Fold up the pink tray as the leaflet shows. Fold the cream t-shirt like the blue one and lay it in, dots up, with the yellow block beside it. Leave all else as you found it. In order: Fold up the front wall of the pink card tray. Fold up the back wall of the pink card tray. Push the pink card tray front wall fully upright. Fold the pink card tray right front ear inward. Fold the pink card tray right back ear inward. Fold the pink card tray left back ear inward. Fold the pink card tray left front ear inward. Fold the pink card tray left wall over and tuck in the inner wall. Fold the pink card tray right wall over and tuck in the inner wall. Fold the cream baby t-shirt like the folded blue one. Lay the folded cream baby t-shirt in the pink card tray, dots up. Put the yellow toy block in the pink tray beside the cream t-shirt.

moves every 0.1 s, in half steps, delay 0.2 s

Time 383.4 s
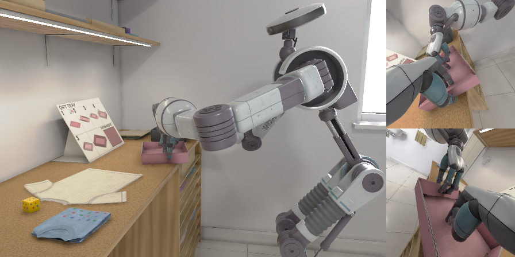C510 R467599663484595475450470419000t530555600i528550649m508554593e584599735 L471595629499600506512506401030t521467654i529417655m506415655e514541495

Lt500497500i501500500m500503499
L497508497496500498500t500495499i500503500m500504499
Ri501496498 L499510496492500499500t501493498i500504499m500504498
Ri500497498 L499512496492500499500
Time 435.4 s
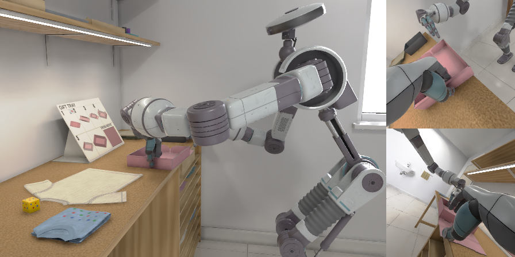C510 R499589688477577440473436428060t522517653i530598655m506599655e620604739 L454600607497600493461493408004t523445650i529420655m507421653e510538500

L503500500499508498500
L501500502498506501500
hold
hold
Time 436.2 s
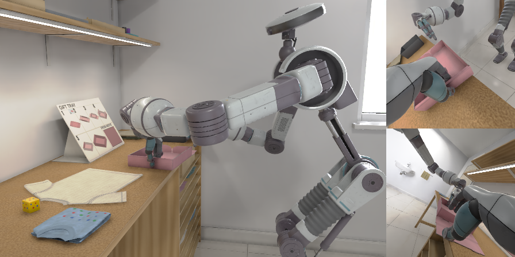C510 R499589688477577440473436428060t522517653i530598655m506599655e620604739 L455600606496600493456492411004t524445650i529420655m507421652e509539501

L502500499
hold
hold
Lt500488495i500511497m500502500
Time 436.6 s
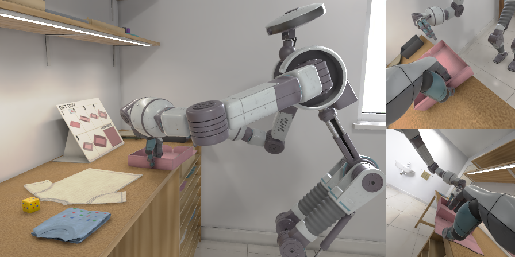C510 R499589688477577440473436428060t522517653i530598655m506599655e620604739 L455600606496600493456492411004t523445650i529420655m506421652e509539501

Lt500496499i500504499m500501500
Lt500501500i500499500m500499500
hold
Li500499500m500499500
Lt500500499i500499500m500498500
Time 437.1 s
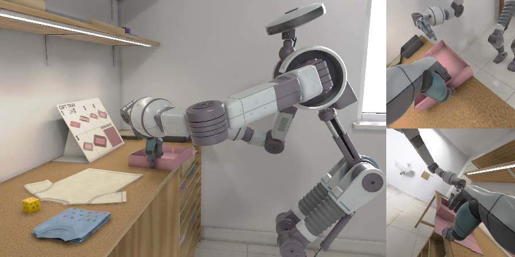C510 R499589688477577440473436428060t522517653i530598655m506599655e620604739 L455599606496600493456492411007t523447651i529418655m506421653e509538501

Lt500503500i500497500m500497500
Lt499512501i500494499m500492500
Lt498521502i500493499m500492501
Lt499518503i500497500
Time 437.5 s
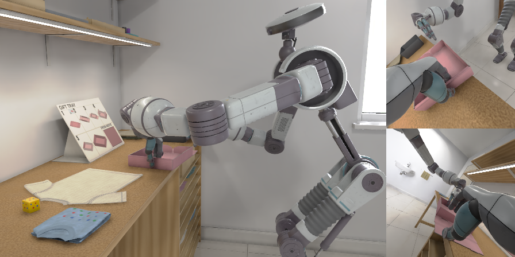C510 R499589688477577440473436428060t522517653i530598655m506599655e620604739 L455600606496600493455492411011t523449650i529416655m506418653e509538501

Li501501500m500498501
Lt500504501m500500501
Li500503500m500502501
hold
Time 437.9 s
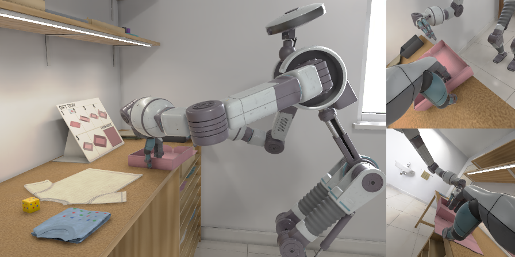C510 R499589688477577440473436428060t522517653i530598655m506599655e620604739 L455600606496600493455492411036t522468653i530412654m506411654e509538501

Lm500503500
Li500501500
hold
L500498500
L500486500
R498500501500498500500 L500474500e496482498
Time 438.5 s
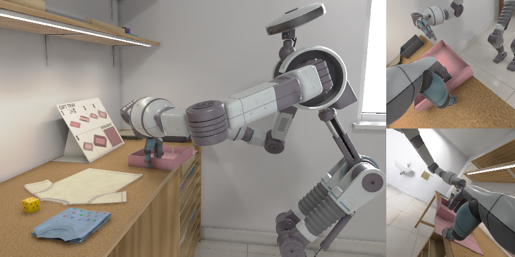C510 R499589688477577440473436428060t522517653i530598655m506599655e620604739 L455599606496600493455492411033t522468653i530415654m506414654e509538501

R500502503 L501462502
L503458503
L502458506t500501500
R501500502500498500500 L505460509502500499500t500499500i500501500m500501500
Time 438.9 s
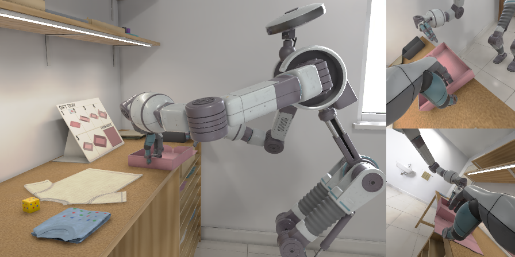C510 R499590689477577440473436428060t522517653i530598655m506599655e620604740 L455594606496600493455492411033t522468653i530415654m506414654e509536501

L510470518505496496500t500495500i500505500m500505500
R500502503 L515482524509490495500
L519492533512484495500i500505500m500505500
R501500502500498500500 L520498538515482496500t499496500i500505500m500505500e510508487
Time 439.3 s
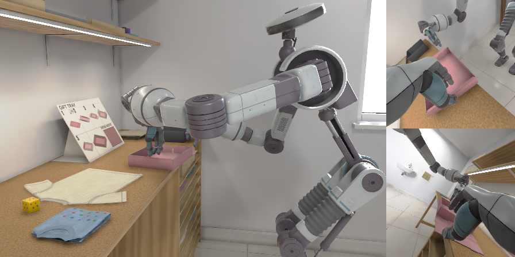C510 R500590689478577440474436428060t522517653i530598655m506599655e620604740 L457586609498600495457494410029t522466653i530418655m506417654e508534501

R501500502 L525504539515484496500t499496500i500505500m500505500
R500502503 L525506539515484496500t500496500i500505500m500505500
R500502503500498500500 L525508539516482494500t500496500i500505500m500505500
L522512539515482496500t500496500i500505500m500505500
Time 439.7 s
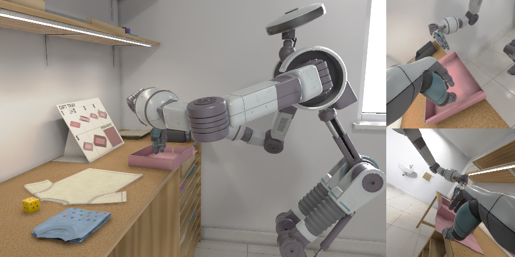C510 R500590689478577440474436428060t522517653i530598655m506599655e619604740 L461586618501600504468504405018t521461653i530424655m506423654e510535499

L520518538512488495500t500496500i500505500m500505500
R498502501 L519522536509492498500t500495500i500505500m500505500
R500502503500498500500 L518526532t500495500i500505500m500505500
R500502503 L516528529t500495500i500506500m500505500
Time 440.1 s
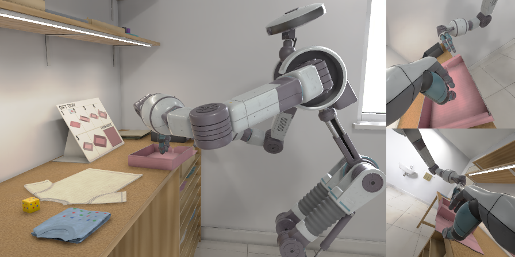C510 R500590690479577439475436428060t522517653i530598655m506599655e619604740 L466589627503599514479514403006t522456653i529430655m506430655e512542499

L513528525t500495500m500504500e494510515
R501502502 L509526521t500495500m500503500e495508512
L505514512t500492498i500506498m500503499
Lt502482493i500512495m500506497
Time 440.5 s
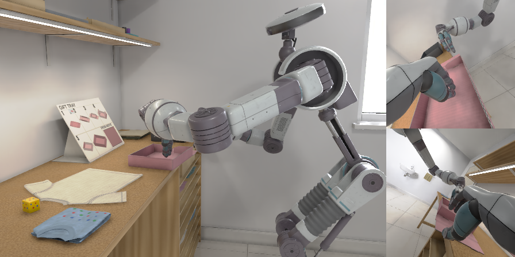C510 R500591690479577439476436427060t522517653i530598655m506599655e618604740 L469595632503599514480515403000t522452654i530435655m506435655e511544501

Lt501492497i500506498m500503499
Lt501496499i500504499m500501500
Lt500498500i499503499m500499501
Lt500499499i500502499
L500506500t500499499m500499500
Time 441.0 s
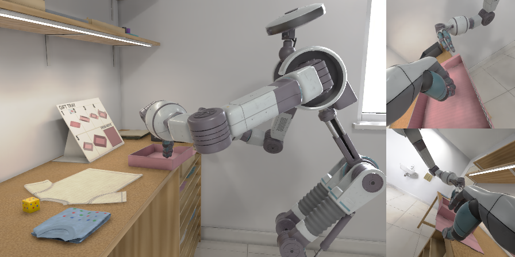C510 R500591690479577439476436427060t522517653i530598655m506599655e619604740 L469596633503599514480515403000t521449653i530435655m506438654e511544502

L500514500
L500522500t500497499
L500522500i500502499
L500520500
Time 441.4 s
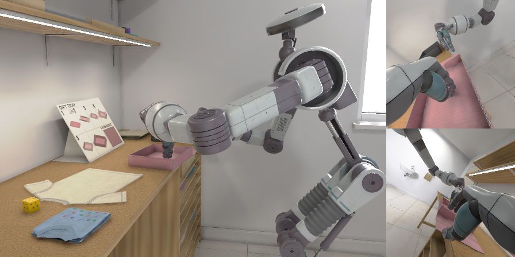C510 R500591690479577439476436427060t522517653i530598655m506599655e619604740 L469598633503599514480515403000t521450653i530435655m506437654e511545502

L500516500t501497499
L500514500i499503499
L500518500t502486495i499510496m501504498
L501520502t503475489i499519492m501508496
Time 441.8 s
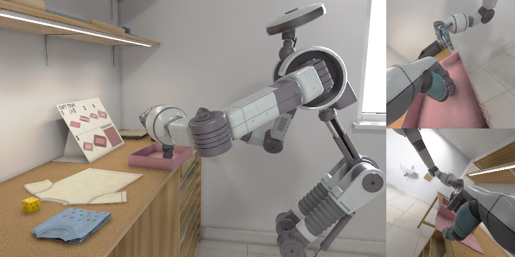C510 R500591690479577439476436427060t522517653i530598655m506599655e619604740 L469600633502599515480515403000t521448652i530435655m506436654e511547502

Lt504468485i499523489m501510494
Lt504470485i497521489
Lt504474487i495518491m500509496
Li499521490
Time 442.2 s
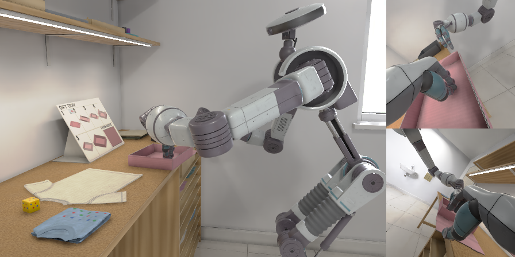C510 R500591690479577439476436427060t522517653i530598655m506599655e619604740 L469601633503599514480515403000t520444650i532437654m506438653e512547502

R497514500 Lt506474487
R497534500
R496548498 Lt507473487
R495550497
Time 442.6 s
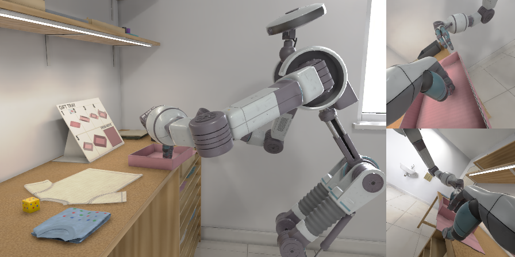C510 R500594690479577439476436427060t522517653i530598655m506599655e619605739 L469601633503599515480515403000t517443650i528436654m504438653e512547502

R493540488 Lt508473487i501523489
R490522475
R488504466
R486492467
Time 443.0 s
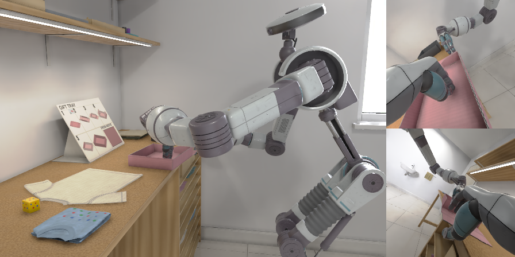C510 R499601687479576439476435428060t522517653i530598655m506599655e620607736 L469601633503599515480515403000t518443650i529436654m504439653e512547502

R488478476
R493460488
R493448495
R491442492t500501500
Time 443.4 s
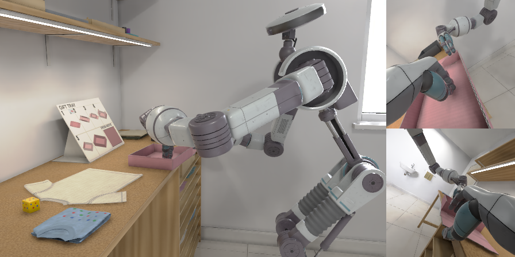C510 R497597682479577439476436427061t522517653i530598655m506599655e617607736 L469601633503599515480515403000t518443650i530436654m504439653e512547502

R486442483
R483442473502500499500t499502500
R479452468506500498500t499501500i500496500m500496500
R477466469507500496500i500493500m500493500
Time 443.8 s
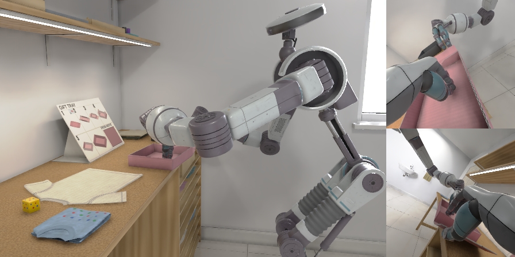C510 R495585678480577440475436427063t522515653i530598655m506599655e611605738 L469601633502599515480515403000t518443650i530436654m504439653e512548502

R475476466509500495500t499501500i500490500m500490500
R473478458510500497500t500504500i500499500m500500499
R471482449510500497500t500515499i500495499m500499499
R471488446509500498500t501528496i500489497m500497498
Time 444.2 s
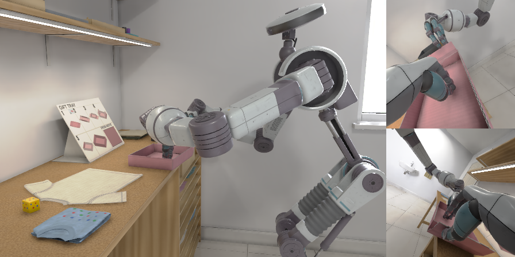C510 R491579673482581445474442423056t522514654i530590655m506591655e604602739 L469601633502599515480515403000t518443650i530436654m504439653e512547502

R473496452507500499500t502536492i499481495m500491498
R478502461504500499500t501524494i500488497m500494498
R486504473t501515496i500490498m500490499
R491504486500500500500t500506499i500496500m500493500
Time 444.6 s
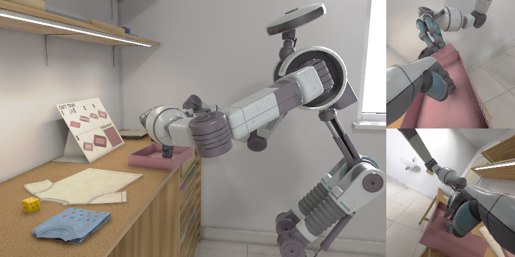C510 R485577662483585450473448419017t523543649i529575651m506585652e592600738 L469601633502599515480515403000t518443650i530436654m504439653e512547502

Rt500506499
Rt498480505i500514504m500506502
Rt497476506
Rt497474506
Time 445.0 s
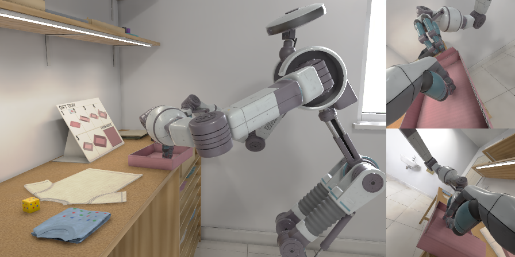C510 R485577660483585451473448419008t524547648i529572651m506579652e591600737 L469601633502599515480515403000t518443650i530436654m504439653e512547502

Rt498483503m500502501
Rt499491501 L502514499499500498500
Rt500497500
Rt500502499
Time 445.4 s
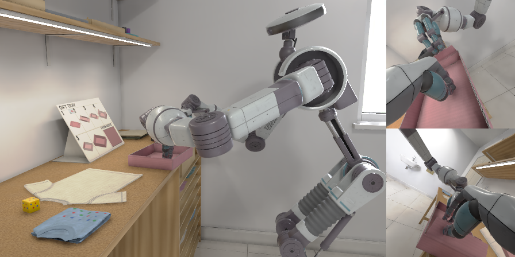C510 R485577660483585451473448419046t520519655i530586654m506586654e591600737 L469601633503599515480515403000t518443650i530436654m504439653e512548502

Rt501505499
Rt501507499
Rt501508499
Rt501510499
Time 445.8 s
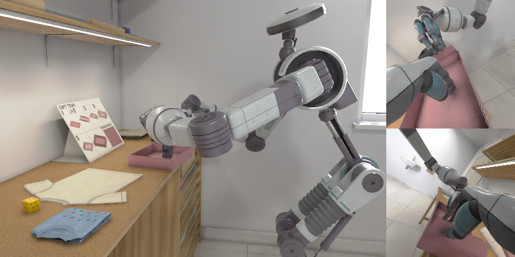C510 R485577660483585451473448419045t520520654i530586654m506586654e591600737 L469601633503599515480515403000t518443650i530436654m504439653e512548502

R499502498t501511499
Rt502512499
Rt502512499
Rt502511499
Rt501510498
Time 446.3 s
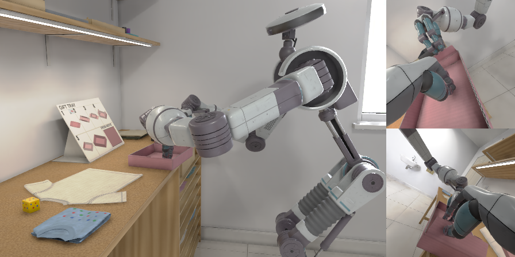C510 R485577660483585451473448419041t521525654i530586654m506586654e591600737 L469601633503599515480515403000t518443650i530436654m504439653e512547502

Rt501509498
hold
Rt501507499
hold
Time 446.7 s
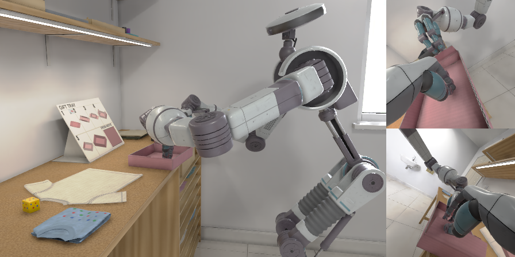C510 R485577660483586451473448419034t521531653i530586654m506586654e591600737 L469601633503599515480515403000t518443650i530436654m504439653e512547502

hold
Rt501504499
Rt501503500
hold
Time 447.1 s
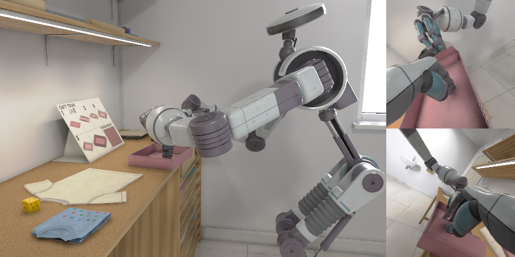C510 R485577660483586451473448419033t522533653i530586654m506586654e591600737 L469601633503599515480515403000t518443650i530436654m504439653e512547502

Rt500502500
hold
Rt500501500
hold
Rt500501500
Rt500499500
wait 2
Rt500499500
Rt500499500
R499504508t500498500
R502500522
R506498539
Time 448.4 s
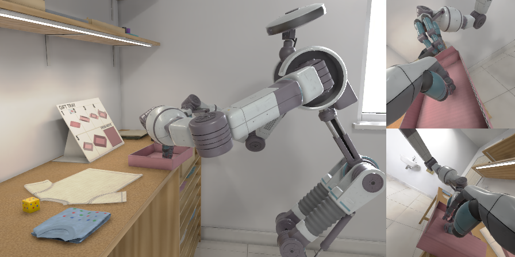C510 R485577660483585451473448419034t522531653i530586654m506586654e591600737 L469601633503599515480515403000t518443650i530436654m504439653e512548502

R509496552
R508498560t499499500
R507498559
R505500560
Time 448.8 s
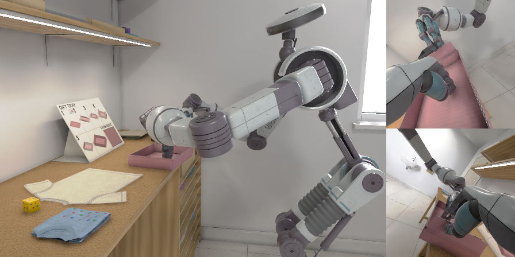C510 R487576670483585450473448419036t522529653i530586654m506586654e595598742 L469601633503599515480515403000t518443650i530436654m504439653e512548502

R505502560t500501500
R505506560
R505508560
R504514559
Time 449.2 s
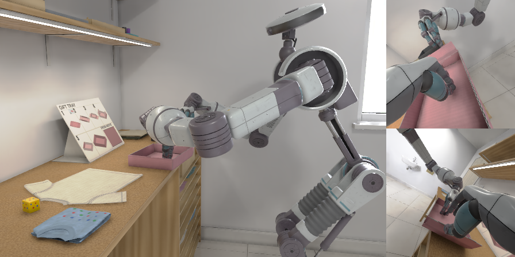C510 R488576683483585450473447419036t521529653i530586654m506586654e599596746 L469601633503599515480515403000t518443650i530436654m504439653e512548502

R504516556
R503520544
R500522528
R499518514
